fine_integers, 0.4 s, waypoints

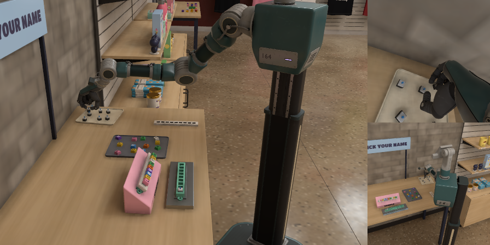R 256 -760 31, 0 0 -100, 20 -98 0, 10, tips 18 29 106, 17 65 108, 6 43 74, -10 41 66, -21 39 59. Base. Camera 1329 456 678, -76 -51 -41, -56 83 2
25563,-76002,3063,31245,3133,-13,1035,1768,2900,10628,1735,6525,10831,645,4345,7393,-986,4073,6564,-2136,3883,5940,0,0,0

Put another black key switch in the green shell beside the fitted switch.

26058,-75898,839,31134,4136,-16,1034,1689,2907,10625,1716,6510,10821,643,4354,7413,-988,4075,6580,-2112,3884,5941,4,2,4
